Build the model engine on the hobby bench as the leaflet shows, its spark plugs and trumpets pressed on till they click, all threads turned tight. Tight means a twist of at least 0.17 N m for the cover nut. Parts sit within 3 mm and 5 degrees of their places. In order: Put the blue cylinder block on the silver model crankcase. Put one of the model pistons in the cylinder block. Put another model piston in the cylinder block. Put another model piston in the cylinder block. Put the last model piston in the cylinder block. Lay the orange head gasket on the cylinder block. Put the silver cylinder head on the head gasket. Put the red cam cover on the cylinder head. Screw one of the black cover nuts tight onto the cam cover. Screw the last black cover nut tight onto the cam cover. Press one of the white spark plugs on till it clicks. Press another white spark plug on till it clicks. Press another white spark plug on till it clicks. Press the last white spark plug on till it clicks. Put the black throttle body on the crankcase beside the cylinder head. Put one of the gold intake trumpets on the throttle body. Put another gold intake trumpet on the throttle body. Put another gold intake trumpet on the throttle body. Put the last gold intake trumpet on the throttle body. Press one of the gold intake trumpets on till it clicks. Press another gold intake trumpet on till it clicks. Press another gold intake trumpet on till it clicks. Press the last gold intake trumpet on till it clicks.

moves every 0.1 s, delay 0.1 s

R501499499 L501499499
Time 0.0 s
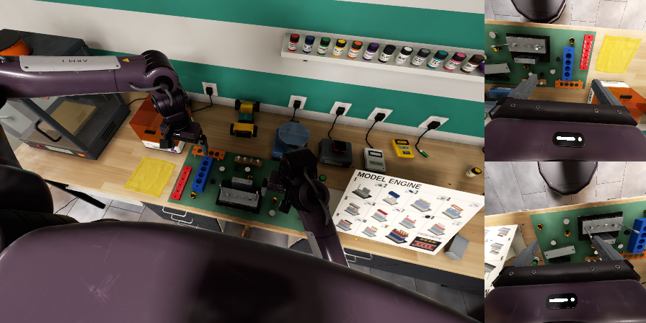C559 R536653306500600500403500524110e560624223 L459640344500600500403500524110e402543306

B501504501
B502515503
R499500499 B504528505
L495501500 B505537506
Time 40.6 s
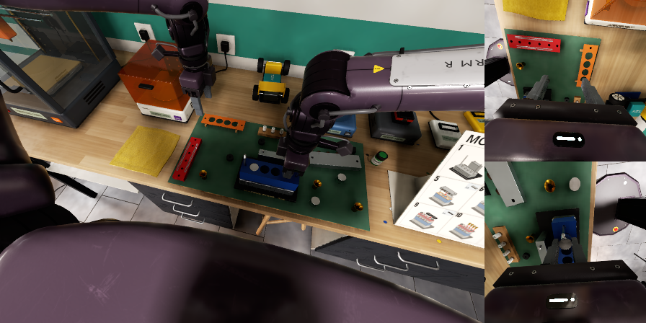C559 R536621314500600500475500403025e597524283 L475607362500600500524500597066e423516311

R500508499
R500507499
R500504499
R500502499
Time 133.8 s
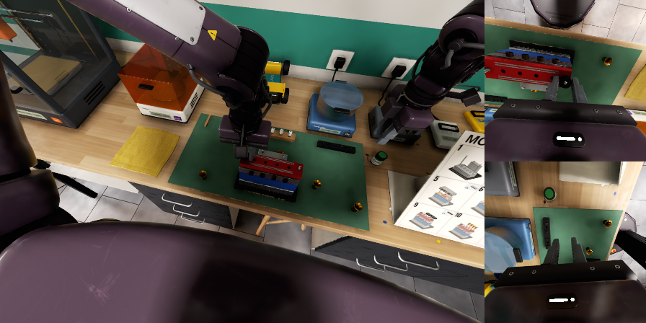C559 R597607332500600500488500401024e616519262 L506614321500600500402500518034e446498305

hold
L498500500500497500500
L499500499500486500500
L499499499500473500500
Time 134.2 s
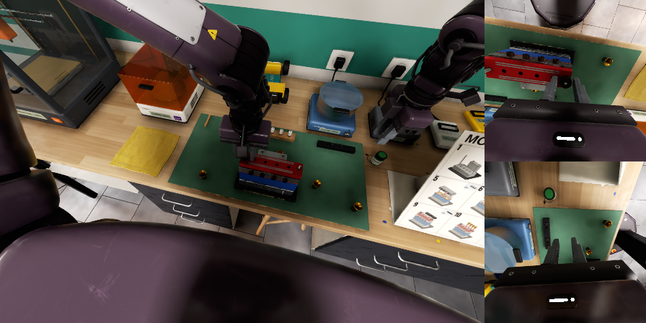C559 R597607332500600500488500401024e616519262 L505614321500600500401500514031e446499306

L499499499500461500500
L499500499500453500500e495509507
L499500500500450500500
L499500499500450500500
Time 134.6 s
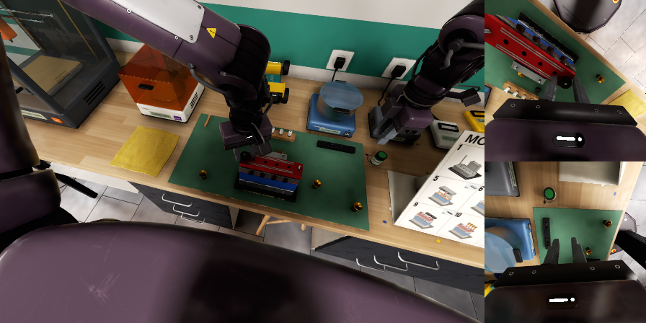C559 R597607332500600500488500401024e616519262 L505614321500600500411500454031e443503309

L499499499501449500500
L499499499501449500500e497509506
L499499499500450499500
L499500499500450499500
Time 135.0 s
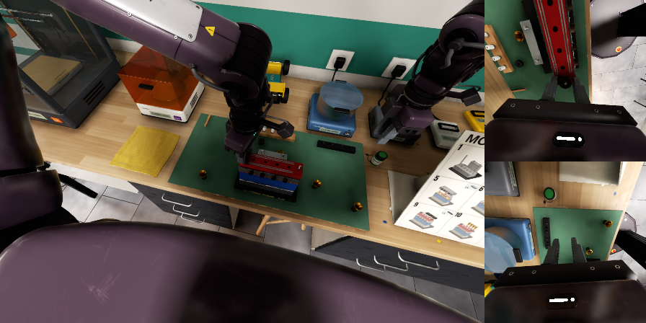C559 R597607332500600500488500401024e616519262 L505614321500600500469500405031e440507311

L499500499500449500500
L499500499500449500500
L499499499500449500500e499509505
L499499499500449500500
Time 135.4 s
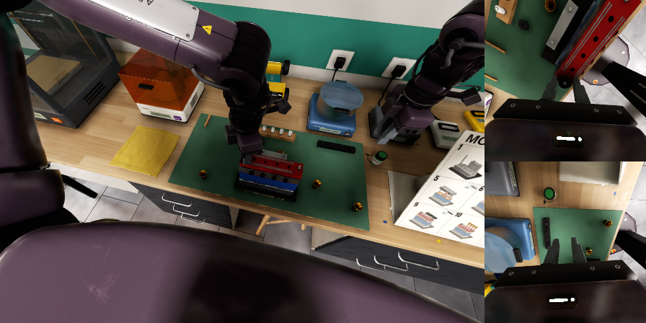C559 R597607332500600500488500401024e616519262 L506614321500600500544500410031e438512314

L499499499500449500500
L499500499500450500500
L499500500501450500500e500508504
L499500499500449500500
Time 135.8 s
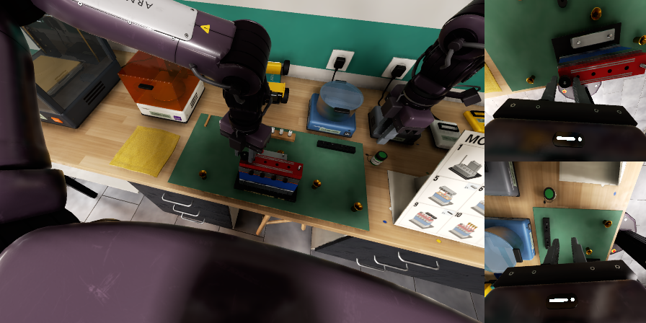C559 R597607332500600500488500401024e616519262 L505614321500600500594500466031e437516316

L499499499500449500500
L499500499500449500500e500509504
L499499499500450500500
L500499499500450500500e503499500
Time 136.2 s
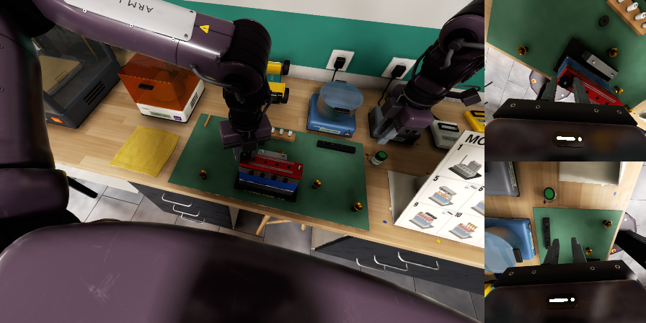C559 R597607332500600500488500401024e616519262 L505614321500600500591500541031e435520318

L499500499500449500500e504497499
L499499499500449500500
L499500499500449500500e502502501
L499500499500449500500e503497499
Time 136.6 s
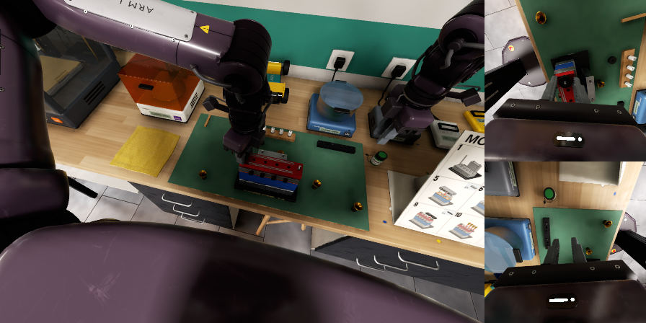C559 R597607332500600500488500401024e616519262 L505614321500600500536500593031e436520318

L499499499500449500500
L499499499500451500500e500505502
L499500499500458500500e503496499
L499499499500467500500
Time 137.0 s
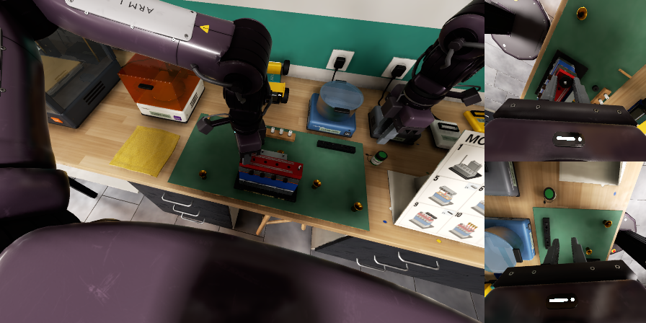C559 R597607332500600500488500401024e616519262 L505614321500600500463500593031e436519317

L500499499500481500500
hold
hold
L499499499500500500484
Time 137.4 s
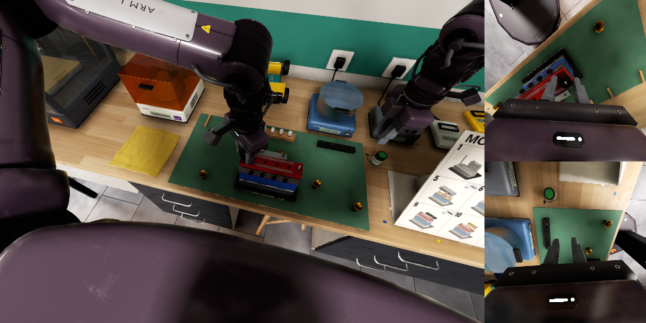C559 R597607332500600500488500401024e616519262 L505614321500600500442500582031e436519317

hold
hold
hold
hold
hold
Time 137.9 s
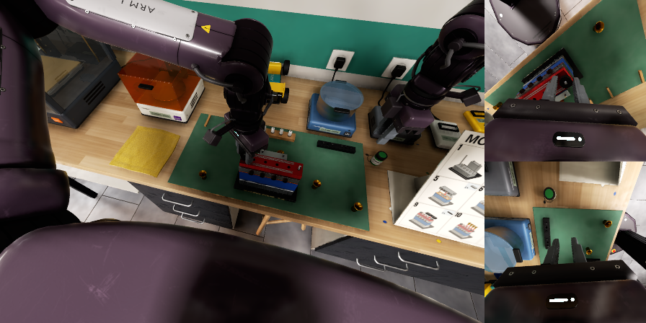C559 R597607332500600500488500401024e616519262 L505614321500600500442500582024e436519317

L499500499500503500500
L499500499500514500500e502497499
L499500499500527500500
L499500499500540500500e503492497
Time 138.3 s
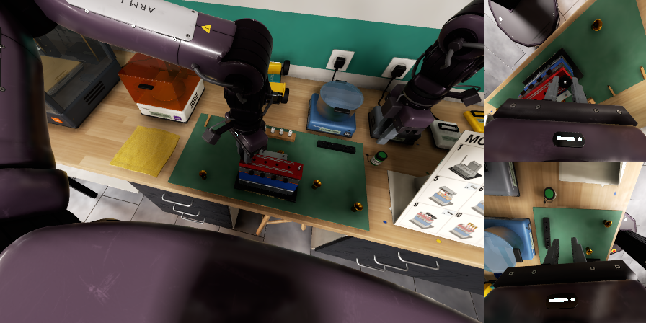C559 R597607332500600500488500401024e616519262 L505614321499600500455500589024e436518317

L499500499500550500500
L499500499500554500500
L499500499500554500500e504491496
L499500499500555500500
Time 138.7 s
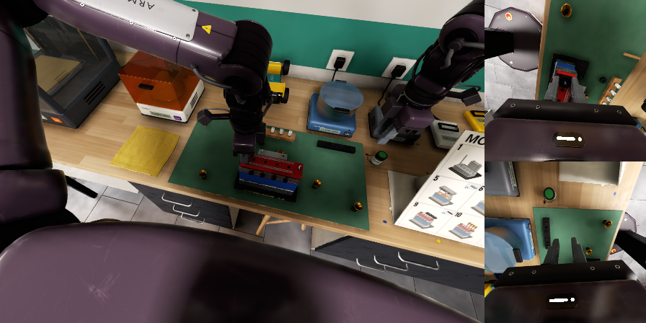C559 R597607332500600500488500401024e616519262 L505614321500600500528500596024e438514315

L499499499500555500500e506489495
L499499499499555500500
L499499499499555500500e507489494
L499499499500555500500
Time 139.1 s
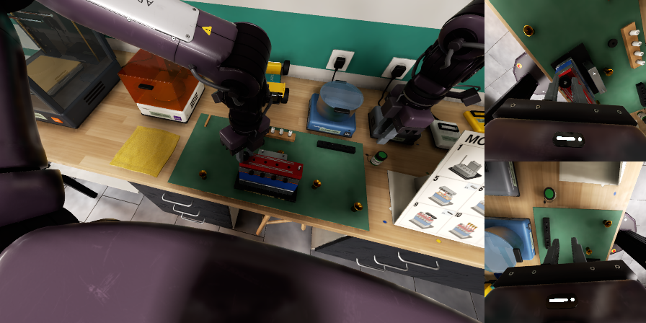C559 R597607332500600500488500401024e616519262 L505614321500600500590500544024e439509313

L500499499500555500500
L500499500500555500500e509489494
L500499500500555500500
L500499500501555500500
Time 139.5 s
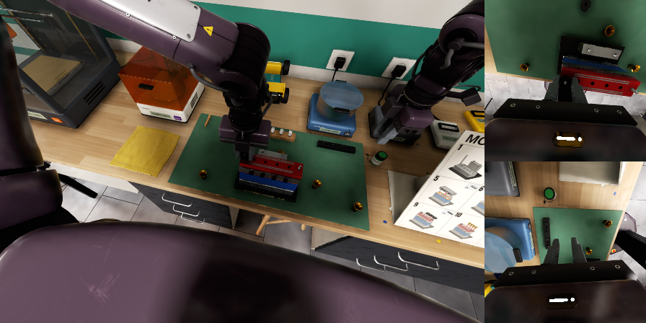C559 R597607332500600500488500401024e616519262 L505614321500600500593500463024e442504310

L500499499501555500500e503498498
L500499499500555500500
L500499499500555500500e502501501
L500499499500554500500
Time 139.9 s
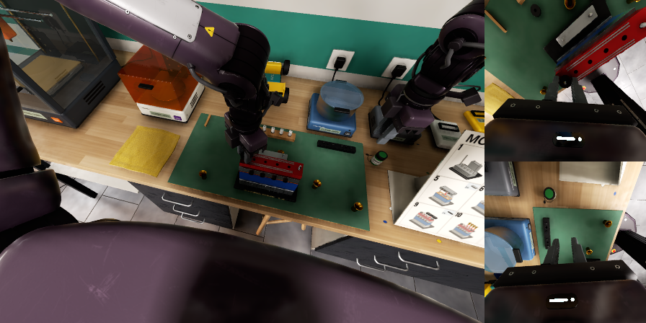C559 R597607332500600500488500401024e616519262 L505614321500600500535500406024e443503308

L500499499500554500500e501501501
L500499499500555500500e501502501
L500499499500555500500e500503502
L500499499500556500500e501501502
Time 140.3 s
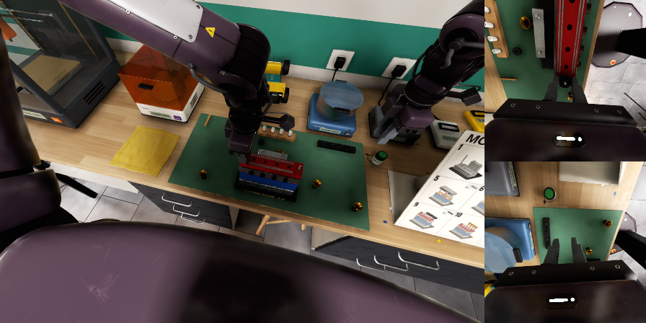C559 R597606332500600500488500401024e616519262 L505614321500600500455500411024e443503308

L500499499500554500500
L500499499500546500500
L499499500500535500490
L499499500500520500500
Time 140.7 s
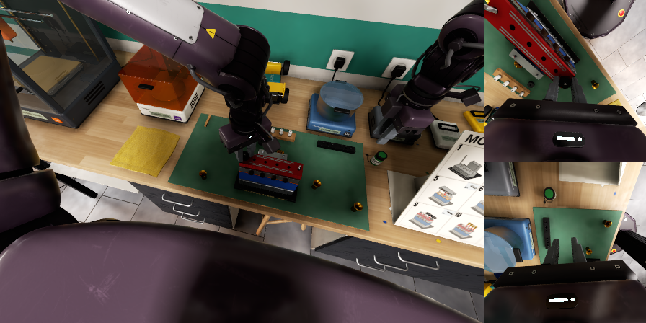C559 R597607332500600500488500401024e616519262 L505614321500600500407500463023e444501307

hold
L500499500500502500500
hold
hold
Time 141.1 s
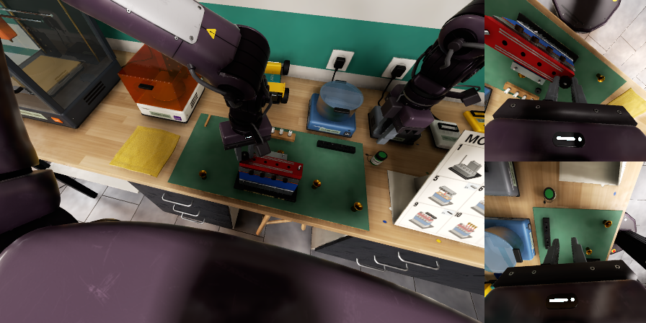C559 R597607332500600500488500401024e616519262 L505614321500600500404500473022e445501307

hold
L499499500500501500510
L499499500500501500509
hold
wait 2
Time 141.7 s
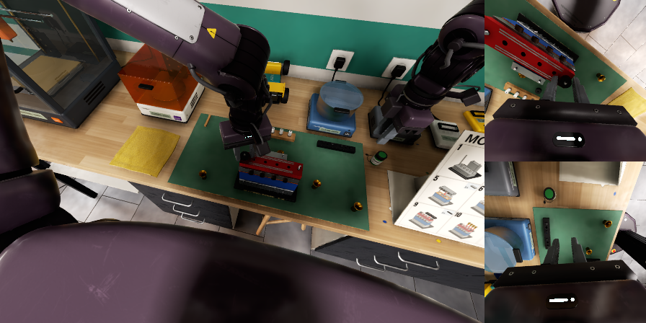C559 R597607332500600500488500401024e616519262 L505614322500600500403500474031e444501307

hold
L499496498
L499488498
L499485499500499500500
L499488500500498500500
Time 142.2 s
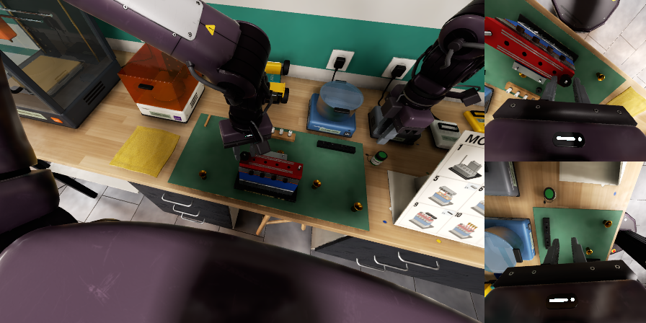C559 R597607332500600500488500401024e616519262 L505611321500600500403500474031e443499305

L501493504500492500507
L504497510500482500500
L506499515500472500500
L508500520500464500500
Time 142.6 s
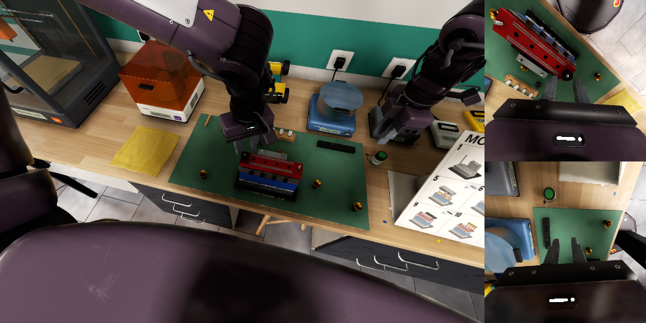C559 R597607332500600500488500401024e616519262 L507608325500600500410500456035e444500307

L509502522500459500500e510513511
L509506522501457500500e512515512
L509512522501458500500e512519514
L509518522501458499500e514524516
